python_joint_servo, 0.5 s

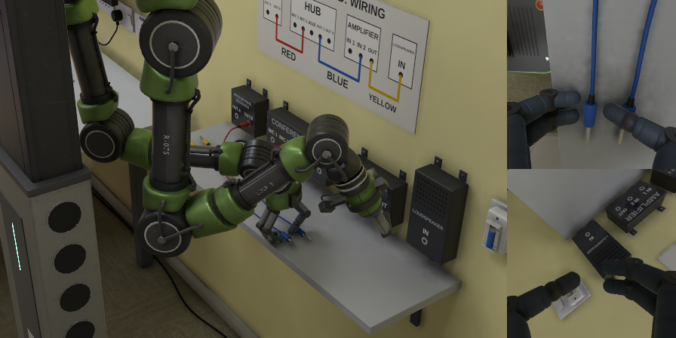R joints 42 -12 142 0 -98 -92, 410 -394 258, 72 22 -66, 23 82 53, 23, tips 0 -21 129, 12 19 131, -12 19 131. L joints -46 1 91 -28 -62 -128, 421 -76 1, 0 -6 -100, 100 -4 0, 24, tips 0 21 129, 12 -20 131, -12 -20 131. Torso joints 683. Base. Camera -520 -1276 1070, 50 71 -50, 82 -57 1
right.servo_j([0.728, -0.204, 2.480, 0.005, -1.708, -1.607])
right.gripper.move(0.023)
right.move_thumb(0.000, -0.021, 0.129)
right.move_index(0.012, 0.019, 0.131)
right.move_middle(-0.012, 0.019, 0.131)
left.servo_j([-0.806, 0.021, 1.582, -0.490, -1.078, -2.242])
left.gripper.move(0.024)
left.move_thumb(0.000, 0.021, 0.129)
left.move_index(0.012, -0.020, 0.131)
left.move_middle(-0.012, -0.020, 0.131)
torso.move(0.683)
base.move(0.000, 0.000, 0.000)

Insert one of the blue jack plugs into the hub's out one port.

right.servo_j([0.728, -0.203, 2.480, 0.004, -1.709, -1.607])
right.move_index(0.012, 0.020, 0.131)
right.move_middle(-0.012, 0.020, 0.131)
left.servo_j([-0.805, 0.021, 1.580, -0.488, -1.078, -2.242])
left.gripper.move(0.011)
left.move_thumb(0.000, 0.014, 0.129)
left.move_index(0.012, -0.013, 0.131)
left.move_middle(-0.012, -0.012, 0.131)
